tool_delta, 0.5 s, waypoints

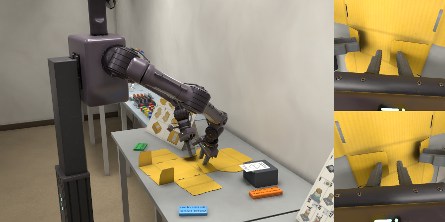R 147 769 1855, -22 87 45, -39 -50 78, 30. L 99 769 1951, 22 87 -45, -39 50 78, 30. Base. Camera 813, -1 27 96, 100 4 0

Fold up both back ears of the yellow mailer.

R512501420519500500516 L512499420481500500515
